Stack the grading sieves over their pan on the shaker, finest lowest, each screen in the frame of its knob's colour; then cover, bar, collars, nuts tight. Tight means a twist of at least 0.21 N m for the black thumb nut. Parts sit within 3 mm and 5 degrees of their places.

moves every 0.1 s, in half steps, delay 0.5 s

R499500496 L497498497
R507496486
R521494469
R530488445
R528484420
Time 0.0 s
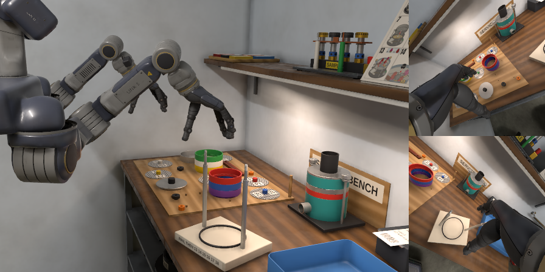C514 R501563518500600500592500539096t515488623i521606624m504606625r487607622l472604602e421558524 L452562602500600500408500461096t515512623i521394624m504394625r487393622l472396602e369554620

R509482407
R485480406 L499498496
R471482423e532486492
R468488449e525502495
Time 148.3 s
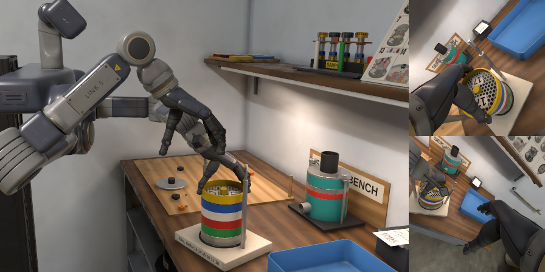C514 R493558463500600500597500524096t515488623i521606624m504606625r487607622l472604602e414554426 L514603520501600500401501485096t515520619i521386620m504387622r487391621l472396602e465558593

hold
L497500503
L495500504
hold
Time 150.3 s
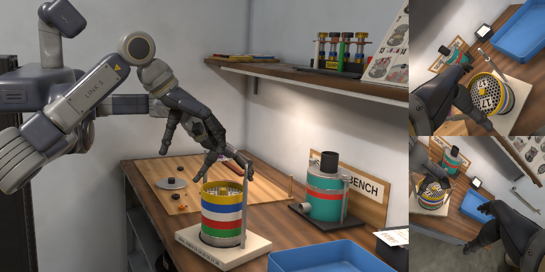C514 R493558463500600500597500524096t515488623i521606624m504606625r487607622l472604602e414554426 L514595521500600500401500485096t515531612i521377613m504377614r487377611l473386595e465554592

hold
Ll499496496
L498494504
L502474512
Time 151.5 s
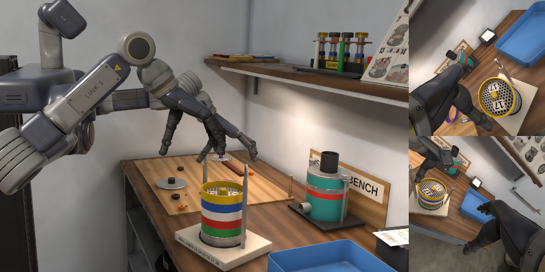C514 R493558463500600500597500524096t515488623i521606624m504606625r487607622l472604602e414554426 L517581526500600500401500487096t515530613i521377613m504376614r487376610l471380589e464549595

L506540601500496500500e487522588
L496550596500494500500
L491554593500492500500
L484556591500488500500
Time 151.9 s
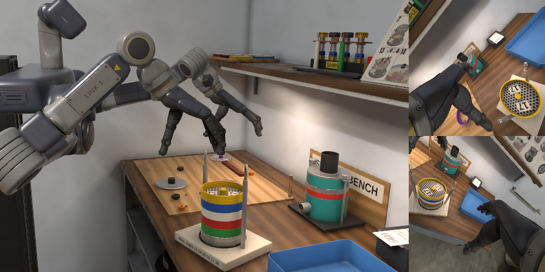C514 R493558463500600500597500524096t515488623i521606624m504606625r487607622l472604602e414554426 L521569543500600500401500490096t515530613i521377613m504376614r487376610l471380589e463542607

L478556590500484500500e467530574
L472556588500482500500
L466556588501482502500
L459556586501478502500
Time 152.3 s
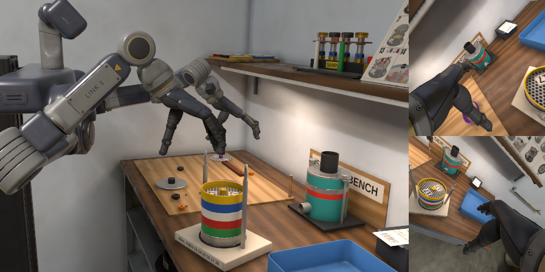C514 R493558463500600500597500524096t515488623i521606624m504606625r487607622l472604602e414554426 L522579565500600500401500487096t515530613i521377613m504376614r487376610l471380589e460548627

L452554583500476500500e452532558
L447552580500476500500e448526556
L447550574500474500500e450526546
L456540560500478500500e460520533
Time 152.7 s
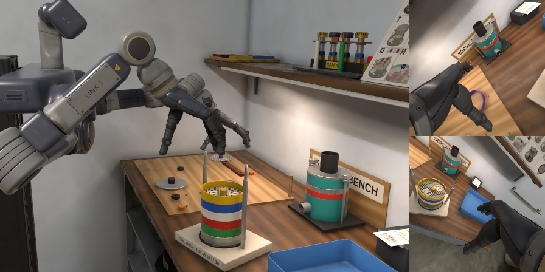C514 R493558463500600500597500524096t515488623i521606624m504606625r487607622l472604602e414554426 L516593587500600500404500473096t515530613i521377613m504376614r487376610l471380589e451558647

L466526541501486502500
L481514521501492502500
hold
L498500501
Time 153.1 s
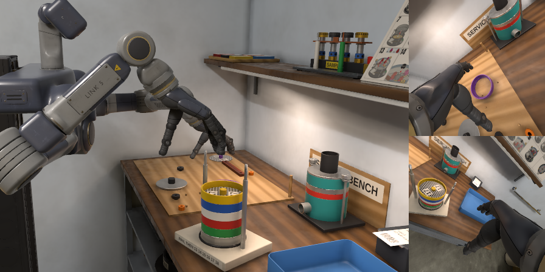C514 R493558463500600500597500524096t515488623i521606624m504606625r487607622l472604602e414554426 L507604603501600500409500458096t515530613i521377613m504376614r487376610l471380589e442563657

hold
hold
B501500499
B506502489
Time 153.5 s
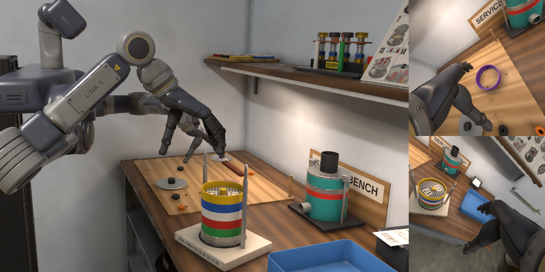C514 R493558463500600500597500524096t515488623i521606624m504606625r487607622l472604602e414554426 L501609610500600500414500449096t515530613i521377613m504376614r487376610l471380589e435567662

B514506472
B522508457
B525509452
B522508458
B514505473
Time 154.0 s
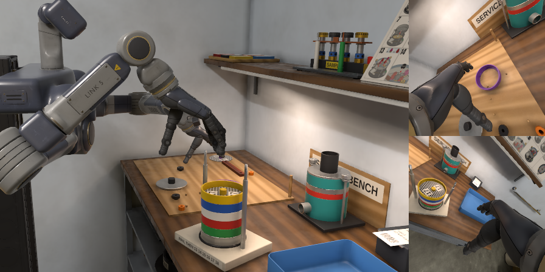C514 R492558463500600500597500524096t515488623i521606624m504606625r487607622l472604602e414554426 L502609610500600500414500449096t515530613i521377613m504376614r487376610l471380589e438567662

hold
hold
hold
hold
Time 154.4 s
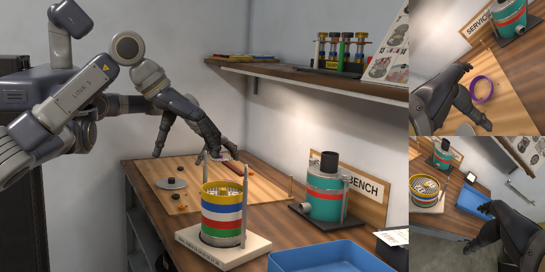C514 R490558456500600500599500511096t515488623i521606624m504606625r487607622l472604602e406554429 L518609600500600500408500461096t515530613i521377613m504376614r487376610l471380589e461567660

hold
L503502503
hold
hold
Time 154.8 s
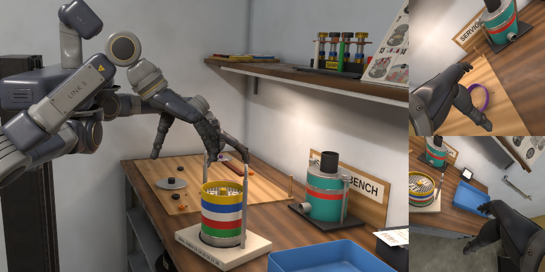C514 R489558453500600500600500508096t515488623i521606624m504606625r487607622l472604602e405554429 L521609597500600501407500464096t515530613i521377613m504376614r487376610l471380589e464566659

L496502524t500497502i500504503m500503502r500503502l501502502
L499508552500502500500t500492506i500512509m500511508r500512508l501509508
L500512578t500488507i500514509m500512508r500512508l501511509e444506549
L499514597i500516508m500512508r500512508l500511508e428508557
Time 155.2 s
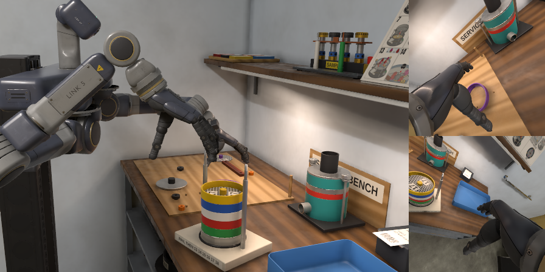C514 R489558453500600500600500508096t515488623i521606624m504606625r487607622l472604602e405554429 L521609597500600500407500463096t515530613i521377613m504376614r487376610l471380589e464567659

L500514604i500517505m500512505r500512505l500511507e424514549
L499514602t500497501m500512502r500512503l500510507e423510545
L499514602500498500500t500496503i500509501m500512501r500511501e428508536
L500514601500496500500t500494503i500511500m500512500r500512500e435510528
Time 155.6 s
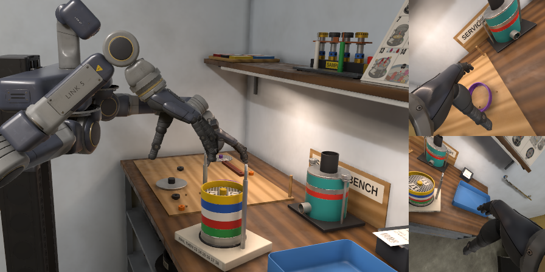C514 R488558453500600500600500508096t515488623i521606624m504606625r487607622l472604602e405554429 L521610602500600501407500464096t515527615i521381617m504380617r487380613l472383593e460568663

L500514601500494500500t500490503i500510499m500512500r500511500l500503502e438512522
L499516602502492499500t500488502i501510500m500512500r500511500l501507503e446510516
L500516604502492499500t500488501i501511500m500512500r500511500l501509504e453504513
L499516602500490500500t500487500i500512500m500512500r500511500l500512502e461504509
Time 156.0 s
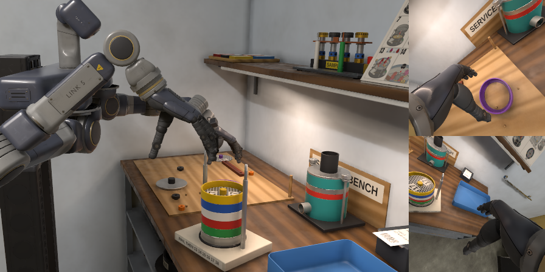C514 R488558454500600500600500508096t515488623i521606624m504606625r487607622l472604602e405554429 L521614627500600500407500464096t515516621i521403626m504399625r487399622l472399604e440570676

L500514601499488498500t500488500i500505500m500510500r500511500l500512501e464508506
L500514601499488498500t500488500i500504500m500505500r500505500l500511500e474508503
L500514601500486500500t500488500m500503500r500504500l500504500e481504502
L500514601502484499500t500494500i500501500m500501500l500504500e490506500
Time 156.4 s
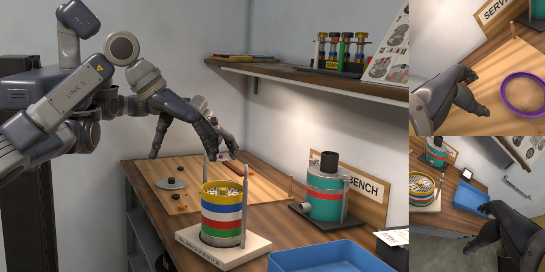C514 R489558454500600500600500508096t515488623i521606624m504606625r487607622l472604602e405554429 L521617646500600500408500461077t515506624i521415625m504412625r487411622l472405607e430572679

L500514601502482499500t501493499i500506499m500504499e497506500
L500516601500482500500t500498500i500501500m500501500e502504499
L499514599500480500500t500494500i500503500m500502500e509502498
L499514599502478499500t501484497i500507498m500503499e516502497
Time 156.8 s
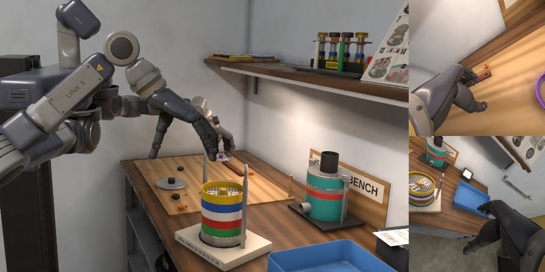C514 R489558454500600500600500508096t515488623i521606624m504606625r487607622l472604602e405554429 L521620669500600500412500453051t515490624i521424626m504425625r487424622l473420609e422573680

L500514601502478499500t500499500i500498500m500499500e522504495
L500514601503476500500e533500493
L500514598503474500500e539498491
L499512594502474499500e545496489
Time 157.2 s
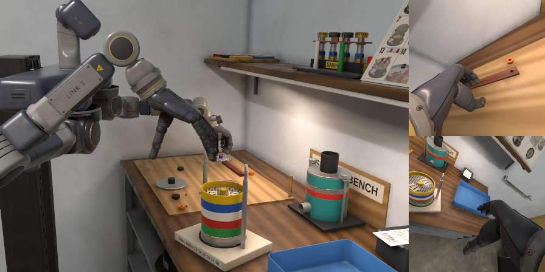C514 R489558454500600500600500508096t515488623i521606624m504606625r487607622l472604602e405554429 L521624692500600499418499442038t515482624i521429625m504428625r487426622l473424609e421574680

L500510575502480499500
L501506551502486499500
L499502524502492499500
L498498507
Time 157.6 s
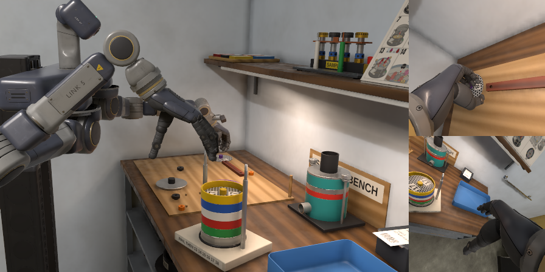C514 R489557454500600500600500508096t515488623i521606624m504606625r487607622l472604602e405554429 L521628717499600500432500427036t515478624i521428625m504427625r487426622l473424609e428574679

hold
hold
hold
hold
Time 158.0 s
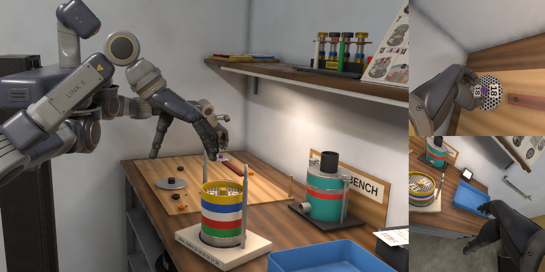C514 R489558454500600500600500508096t515488623i521606624m504606625r487607622l472604602e405554429 L522630731500600500442500419038t515479624i521427625m504427625r487426622l473424609e434574677

hold
L500498497
L499498496
hold
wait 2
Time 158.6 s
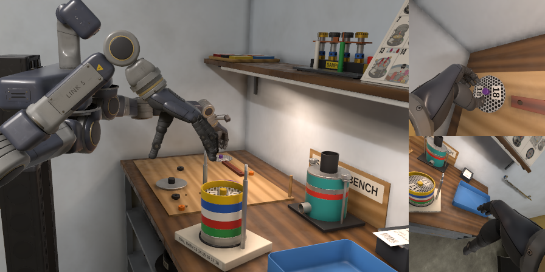C514 R489558454500600500600500508096t515488623i521606624m504606625r487607622l472604602e405554429 L522630732500600500443500418038t515480624i521427625m504427625r487426622l473424609e435574677

L500516497t500497500i500501500r500503500l500503500
L501534494498498501500t501487498i500507499m500503500
L499540496t500496500i500502500m500501500
L499534498500500500500t501487497i499508499m500505499
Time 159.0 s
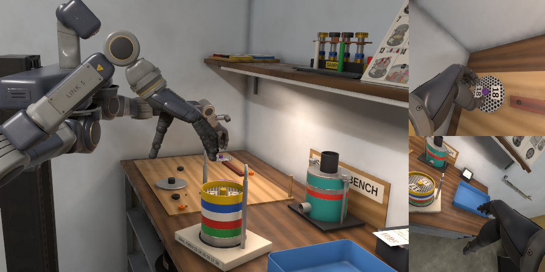C514 R489558454500600500600500508096t515488623i521606624m504606625r487607622l472604602e405554429 L522630732500600500443500418038t515480624i521427625m504427625r487426622l473424609e435574677

L499520498t500505501i500499500m500501500
hold
Lt499508502i500496501
R499500498
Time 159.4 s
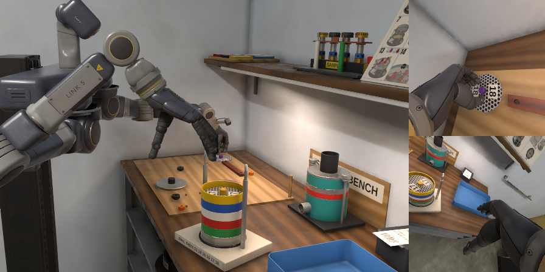C514 R489558454500600500600500508096t515488623i521606624m504606625r487607622l472604602e405554429 L522637731499600500443499418027t515472623i521431625m504429625r487429622l473427609e436577675

hold
hold
hold
R497496500 L497494500
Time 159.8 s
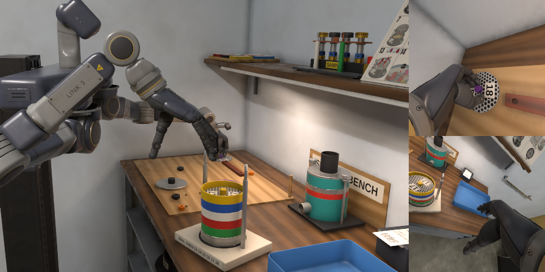C514 R489557454500600500600500508096t515488623i521606624m504606625r487607622l472604602e405554429 L522639731500600500443500418029t515475624i521431625m504430625r487429622l473427609e437578675

R497486500e503486500 L497484500e501482502
R497470500e502470499 L498470501e503466500
R497458500e503458500 L500456500e503460500
R497454500e504458499 L499452498e500462500
R497458500e504462499 L497458500e500462500
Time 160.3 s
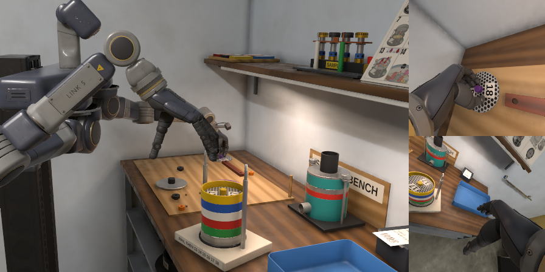C514 R489558454500600500600500508096t515488623i521606624m504606625r487607622l472604602e405554429 L522639731500600500443500418032t515477625i521429626m504430625r487429622l473427609e437578675

R499462498e503464500 L497462500e502464499
R497466497e502464499 L499464498e502466499
R497464497e502464499 L499464498e502464499
R497466500e500466500 L497464500e502464499
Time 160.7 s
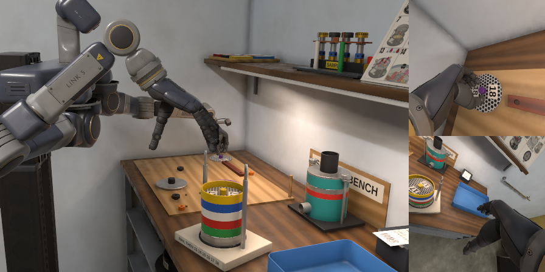C514 R489551454500600500600500508096t515488623i521606624m504606625r487607622l472604602e405548429 L522633732500600500443500418032t515477625i521429626m504430625r487429622l473427609e437572675

R497466500e500464500 L497464500e502464499
R497464500e502464499 L497462500e502464499
R497460500e503462500 L499460498e502464499
R497466500e502464499 L499464498e502466499
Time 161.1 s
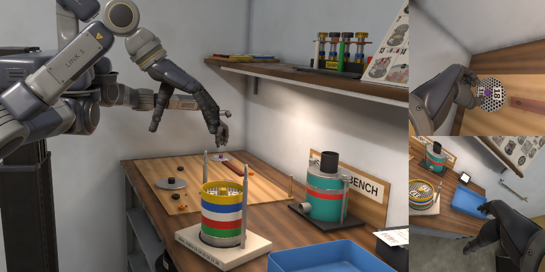C514 R489543454500600500600500508096t515488623i521606624m504606625r487607622l472604602e406540429 L522624732500600500443500418032t515477625i521429626m504430625r487429622l473427609e436564676

R499470498e500468500 L499470498e503468497
R499478498e497474500 L497478500e505470496
hold
L499496498
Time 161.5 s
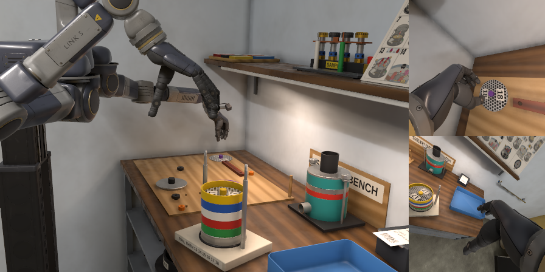C514 R489534454500600500600500508096t515488623i521606624m504606625r487607622l472604602e406530429 L522615732500600500443500418032t515477625i521429626m504430625r487429622l473427609e436554676

hold
R497496500
hold
Lt500494500i500506500m500504501r500506500l500505500
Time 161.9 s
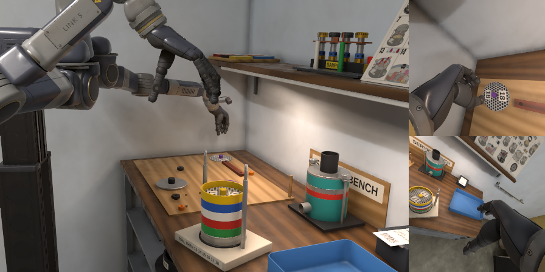C514 R489528454500600500600500508096t515488623i521606624m504606625r487607622l472604602e406525429 L522610732500600500443500418032t515477625i521429626m504430625r487429622l473427609e437548675

L498498501i500511500m500511501r500511500l500511500
Lt500494500i500506500m500507500r500506500
L498498501t500495500i500506500m500506500r500506500
Lt500495500
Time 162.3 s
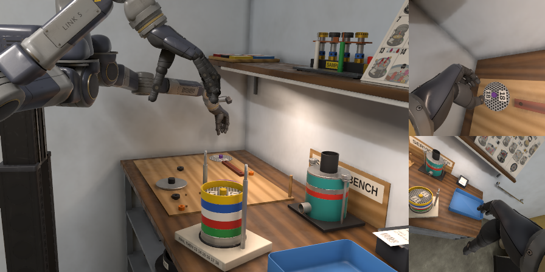C514 R489528454500600500600500508096t515488623i521606624m504606625r487607622l472604602e405524429 L522610731500600500443500418032t515477625i521429626m504430625r487429622l473427609e437548675

Lt500497499i500503499m500502499
Lt501490497i500506498m500504498
Lt500499500i501500500m500501500
Li500498501
